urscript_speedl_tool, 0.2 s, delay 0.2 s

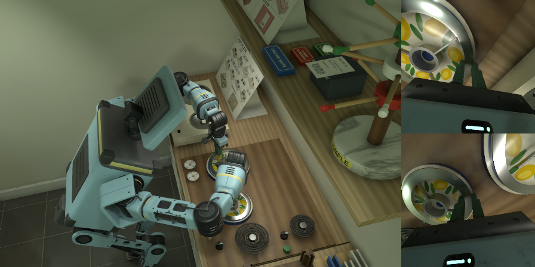R 81 1377 1017, 1 100 0, 30 0 95, 17. L 9 1377 1261, 0 100 0, -47 0 88, 17. Base. Camera 1420, -4 70 71, 100 6 0

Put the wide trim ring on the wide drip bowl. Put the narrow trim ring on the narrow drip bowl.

speedl(in_tool([0.004, 0.012, -0.097, 0.00, 0.00, 0.00]), a=5) # right
rq_move(255) # right
speedl(in_tool([0.000, 0.003, -0.092, 0.00, 0.00, 0.00]), a=5) # left
rq_move(255) # left
set_base([0.000, 0.000, 0.00])
